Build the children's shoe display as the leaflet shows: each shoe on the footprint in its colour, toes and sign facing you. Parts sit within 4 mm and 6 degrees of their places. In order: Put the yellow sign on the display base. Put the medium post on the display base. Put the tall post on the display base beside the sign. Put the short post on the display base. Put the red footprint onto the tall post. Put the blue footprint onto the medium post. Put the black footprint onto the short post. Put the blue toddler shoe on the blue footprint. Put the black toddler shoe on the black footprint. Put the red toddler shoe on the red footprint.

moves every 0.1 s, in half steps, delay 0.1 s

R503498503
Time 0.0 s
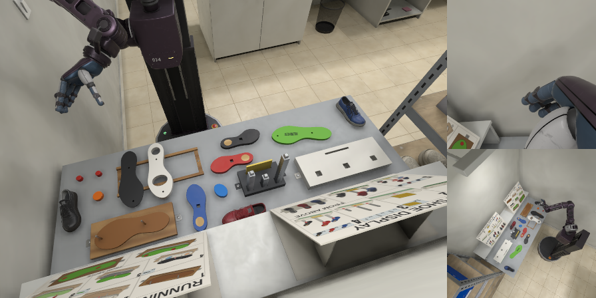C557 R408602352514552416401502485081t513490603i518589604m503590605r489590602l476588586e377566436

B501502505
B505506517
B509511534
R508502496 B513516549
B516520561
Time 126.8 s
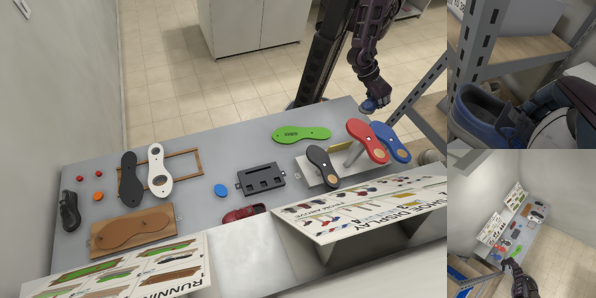C557 R637664409525596512562493422031t513514604i518556605m503559605r490562602l477567592e610571461

R506476479497538495500e436522551
R506476477498540496500e450522539
R509478476498540496500r500499500e465518528
R509478473498540496500e479512516
R510480475499540494500
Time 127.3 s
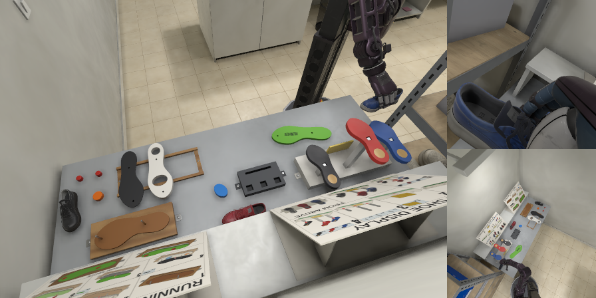C557 R638659403531595502535491407030t514514604i517556605m503558605r490562602l477567592e600575470

R509482473499540494500
R509486473501538496500
R510486472501540496500
R510488472501540496500t500509499m500498500r500499500
R509490469501540496500
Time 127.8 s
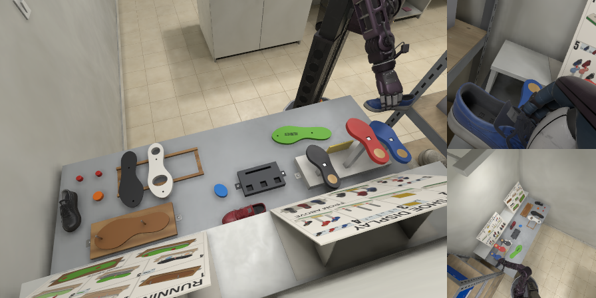C557 R639654396534594491501490401030t514515604i517556605m503558605r490561602l477567592e599576470

R509492469501538496500
R508494468501540496500e498518470
R507498469501540496500e492528465
R505500468503540497500e491532460
R505500468503538497500e500528456
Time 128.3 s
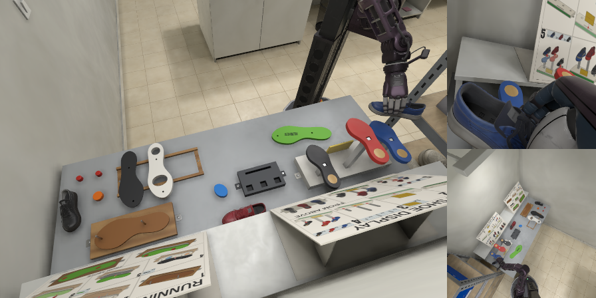C557 R641653387533593481467492406030t513515604i517556605m503559606r490561602l477567592e599579464

R504502470503538497500
R504504470503540497500
R502506468504540498500t499508499r500498500
R499506469504540498500
R497508469503540500500
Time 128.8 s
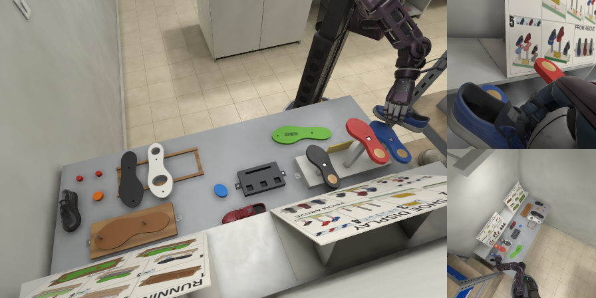C557 R641654378526593473434497425030t513515604i517556605m503558606r490561602l477567592e604584450

R495508471503540500500
R495508471504538498500
R493508471504538498500e536508462
R490506474503538500500e542502467
R490506477503536500500e539506467
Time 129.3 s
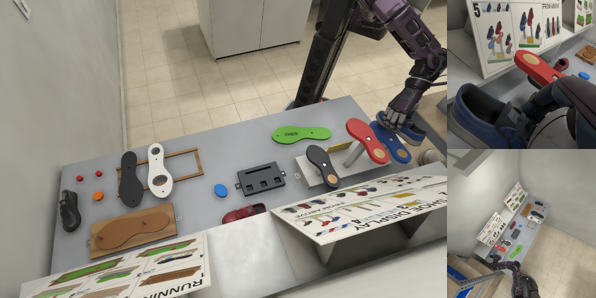C557 R639657370517593469413500451030t512515604i517556605m503558606r490561603l477567592e612586440

R492504481501530498500e531508474
R493502487501522498500e525504482
R496500492500514500500e520500488
R500498497
hold
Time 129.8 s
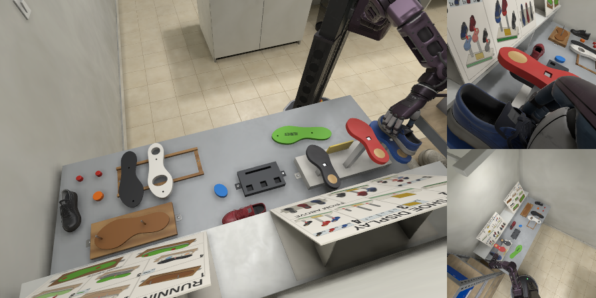C557 R637658366511594467405501470030t512515604i517556605m503558606r490561603l477567592e618587437

hold
R500498503
hold
R500498503
R500496503
hold
R500498503
hold
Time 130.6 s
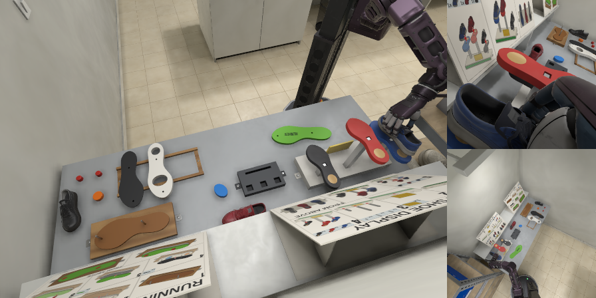C557 R637658366511594467405501470030t512515604i517556605m503558606r490561603l477567592e618587436

hold
R500500503
R500504503502500501500
R500508503
R502510501500498503500
R502512501t501509499r500498499
R502512501
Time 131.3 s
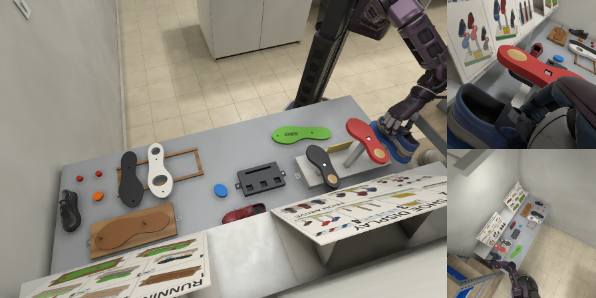C557 R636659366510594468405500470030t512515604i517556605m503558606r490561603l477567592e618587436

R500510503
R500510503
R500510503
R502508501
hold
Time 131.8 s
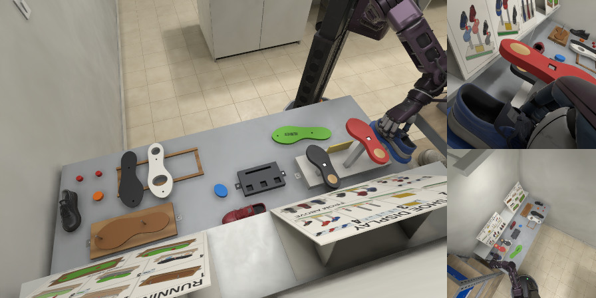C557 R636663366510594467405500469030t513515605i517556605m503558605r490560602l477567592e618589435

R502498501
hold
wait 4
Rt500505499i500497499r500499500
Rt500501500i500499500m500499500r500499500
Rt500498500i500502500m500502500r500502500l500502500
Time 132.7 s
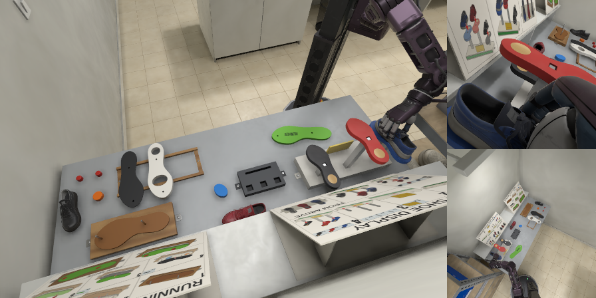C557 R636663366510594467405500469030t513514605i517556605m503558605r489560602l477567592e618589435

Rt500496500i500504500m500504500r500504500l500504500
Rt500493500i500512500m500511500r500509500l500506500
Rt500486500i500519500m500516500r500513500l500511498
Rt500491500i500515500r500512500l500506499
Rt500496500l500501500
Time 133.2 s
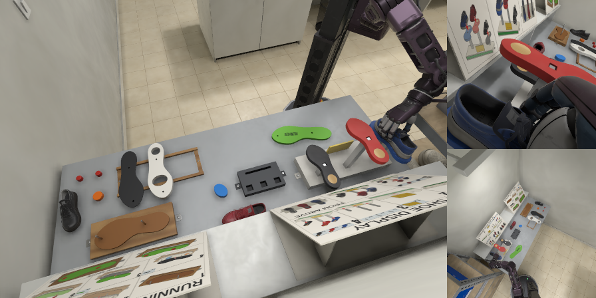C557 R637662366510594467405500469048t513507605i517567606m503568606r489568602l477574591e618589435

Rl500499500
hold
hold
Rl500500501
hold
hold
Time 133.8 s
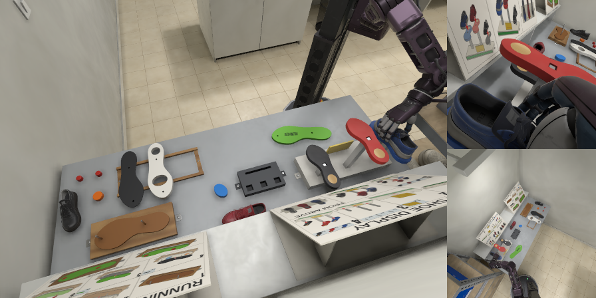C557 R636663366510594467405500469060t513503605i517575605m503575605r489576602l477577591e618589435

R500482503l500501500
R499464504
R499446507499500502500
R495442506
R479438501
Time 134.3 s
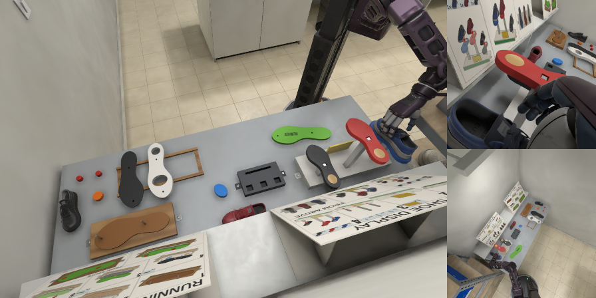C557 R636655367510594467405499469060t513503605i517575605m503575605r489576602l477577591e618586437

R461442494
R458458495
R464476497502500501500
R480490499
hold
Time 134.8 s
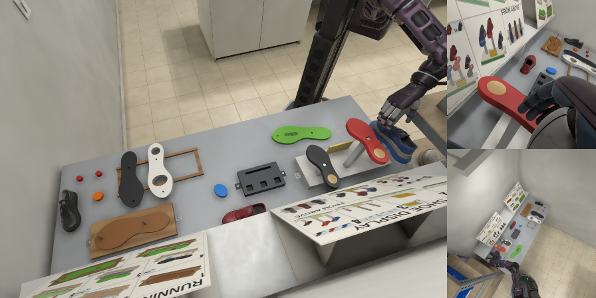C557 R627645366510594468405499469060t513503605i517575605m503576605r489576602l477577591e613583443

hold
hold
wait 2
B498498500
B495494500
B492490500
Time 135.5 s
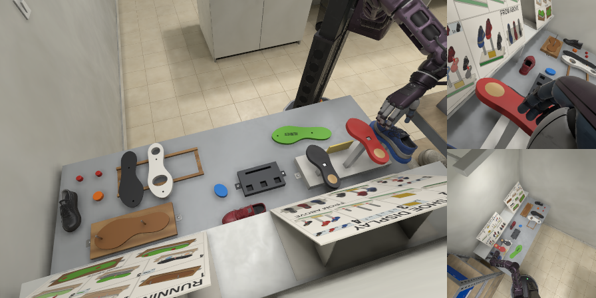C557 R627645366509594468405499469060t513503605i517575605m503576605r489576602l477577591e612583443

R497500500 B489486500
B485483500
B482479500
B478474500
B476471500
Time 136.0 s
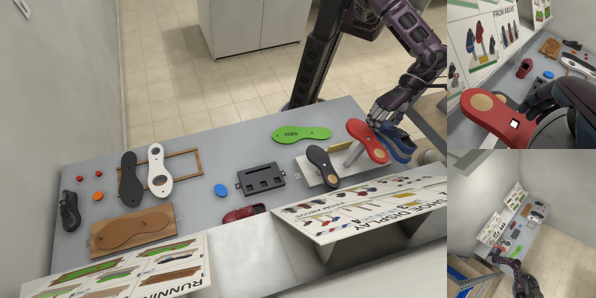C557 R615645363509594468405499469060t513503605i517575605m503576605r489576602l477577591e599583440

B473467501
B470464500
B467461500
B464458500
B462456501
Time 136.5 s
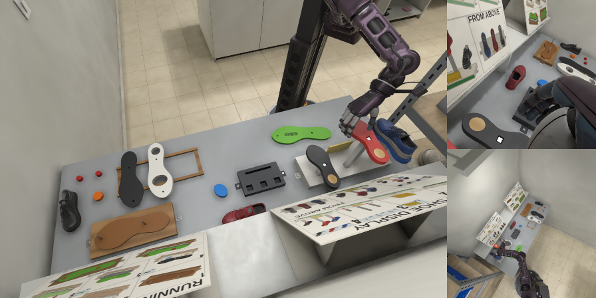C557 R594645359509594468405499469060t513503605i517575605m503576605r489576602l477577591e579583436

B460453501
B459451500
B457448500
B455446500
B454445500
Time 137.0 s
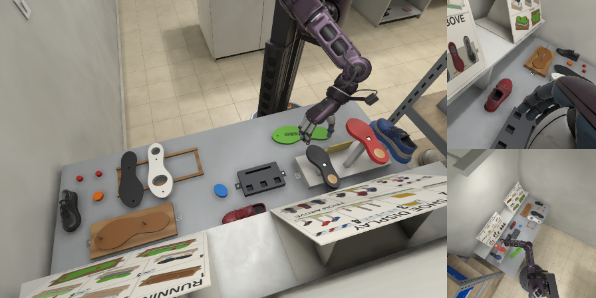C557 R558645352509594468405499469060t513503605i517575605m503576605r489576602l477577591e539583429

B453444500
B452443500
B452443501
B451442501
B451442500
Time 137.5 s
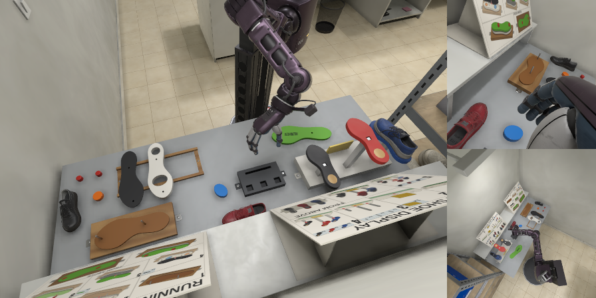C557 R523645345509594468405499469060t513503605i517575605m503576605r489576602l477577591e508583423

B452443500
B452443500
B452443501
B453444501
B455446500
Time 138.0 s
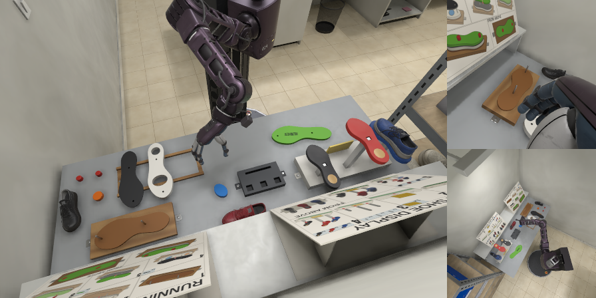C557 R479645337509594468405499469060t513503605i517575605m503576605r489576602l477577591e461583414

B456447500
B458450500
B459451500
B461454500
B463456500
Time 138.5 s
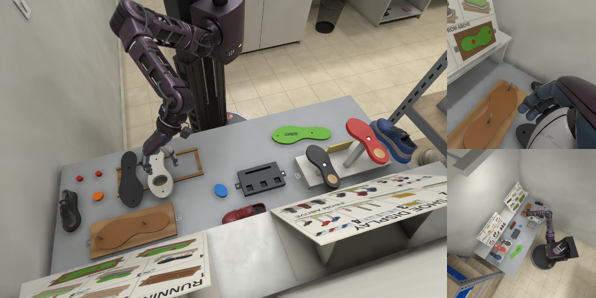C557 R448645331509594468405499469060t513503605i517575605m503576605r489576602l477577591e433583408

B465459500
B468462501
B471466501
B474469500
B477472500
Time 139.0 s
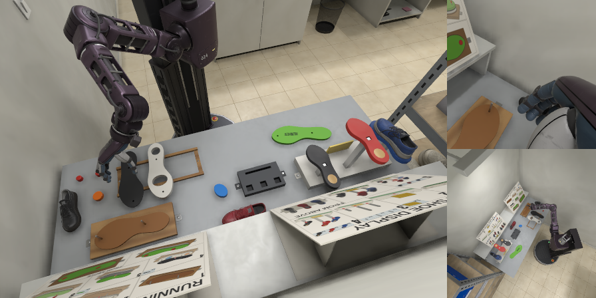C557 R418645325510594468405499469060t513503605i517575605m503576605r489576602l477577591e401583402

B480475500
B483480500
B486484500
B489488500
B493492500
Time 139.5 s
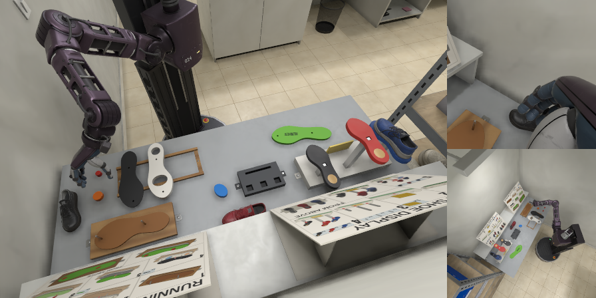C557 R404645322510594468405499469060t513503605i517575605m503576605r489576602l477577591e388583399

B497496500
hold
hold
hold
hold
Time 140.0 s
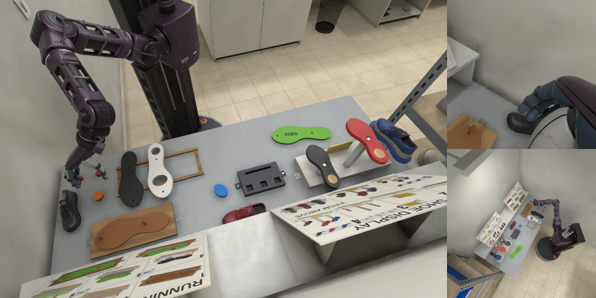C557 R402645322509594468405499469060t513503605i517575605m503576605r489576602l477577591e387583399

R496500502
R482496503502500501500
R462496505503500503500
R435500507507500503500
R411508508511498506500
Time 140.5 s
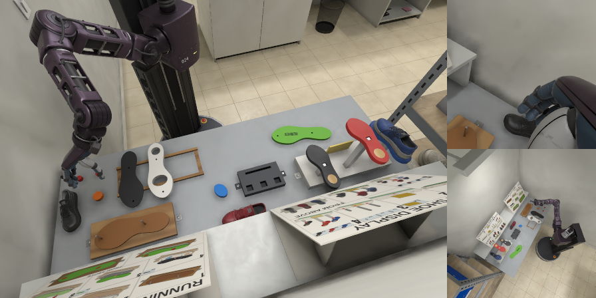C557 R398645322509595469405499469060t513503605i517575605m503576605r489576602l477577591e385583400

R401524508513498506500
R401540508513498506500
R407556504515500507500
R413566502517500508500
R424578498519498508500
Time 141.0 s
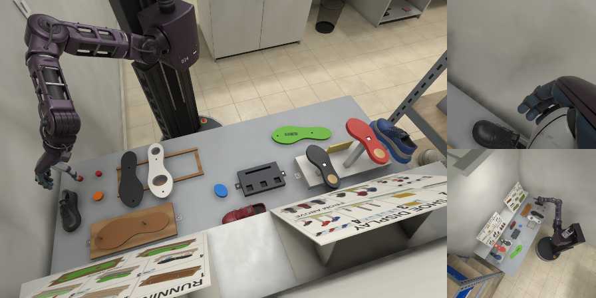C557 R375652324505598480406498467060t513503605i517575605m503576605r489576602l477577591e376588403

R431584496522498508500
R439590492521498506500
R445594492519500505500
R452592492512500504500
R461586494506500502500
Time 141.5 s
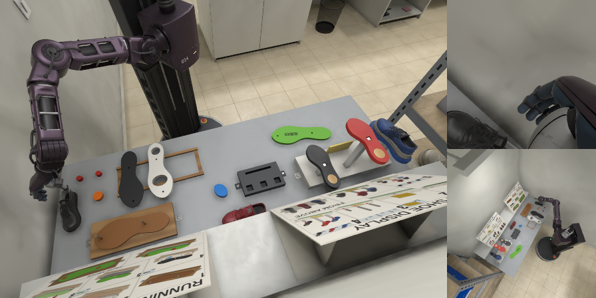C557 R356676323501600499406500465060t513503605i517575605m503576605r489576602l477577591e374606394

R474566494
R484544497
R493520499
R499506502
hold
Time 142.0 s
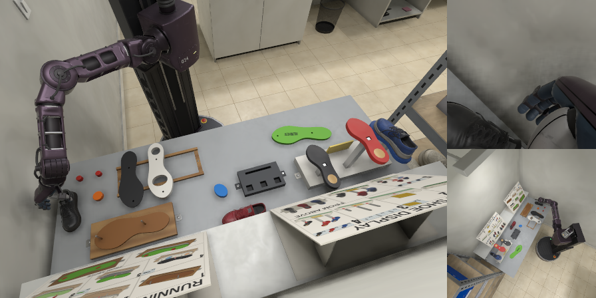C557 R350689322500600500406500465060t513503605i517575605m503576605r489576602l477577591e374613391

hold
hold
hold
R503498500
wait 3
R503516500500498500500
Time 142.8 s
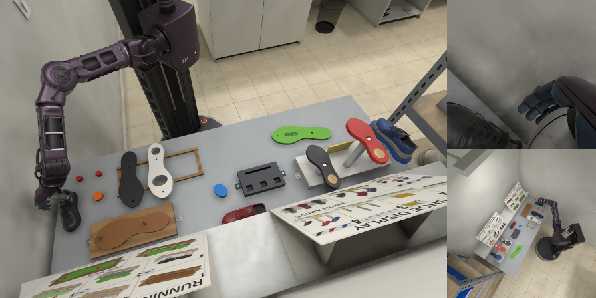C557 R350689321500600500406500465060t513503605i517575605m503576605r489576602l477577591e374613391

R503534500499496502500
R502548501
R502550501
R502544501
R502534501
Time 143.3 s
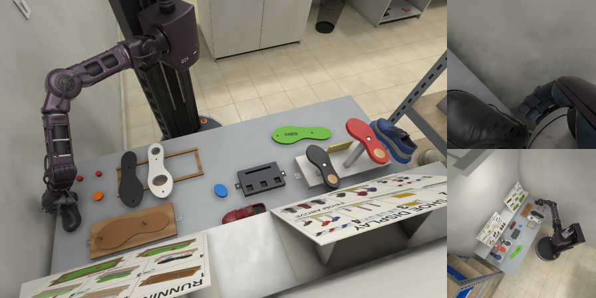C557 R350700321500600500407500464060t513503605i517575605m503576605r489576602l477577591e374620389

R502520501
R503508503
R503498503498500499500
Rt500504500i501496500m500495500r500495500l500496501
R502498501l500495501
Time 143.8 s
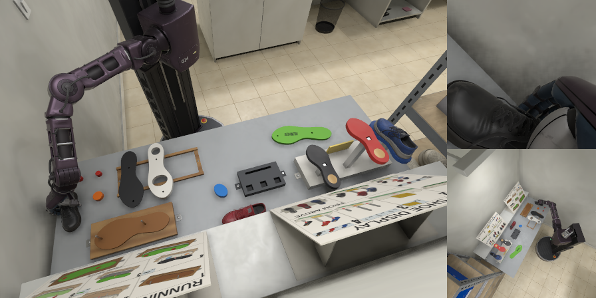C557 R350702321500600499407500464059t513503605i517575605m503575605r489575602l477576591e375621388

Ri500496500m500495500r500495500l500494501
Rt500504500i500495500m500495500r500495500l500495500
Rm500495500r500495500l500496500
Rt500504500i500495500m500495500r500495500l500497500
Rt500504500i500495500m500495500r500495500l499496500
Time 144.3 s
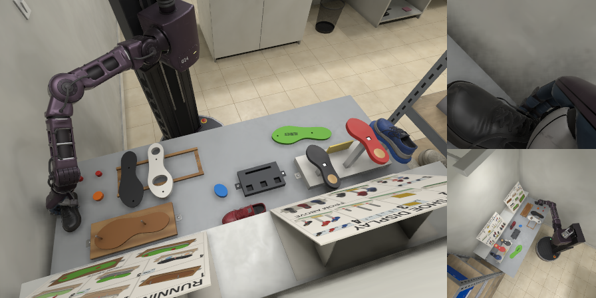C557 R350702321500600499407500464046t513509605i518568605m503566606r490567602l477568592e375622388

Rt500504500i500495500m500495500r500495500
Rt500504500i500495500m500495500r500495500l500496500
Rt500504500i500500499m500494500r500495500l500496500
Rt500505500i500501500m500494500r500495500l500496500
Rt500502500i500502500m500499500r500495500l500496500
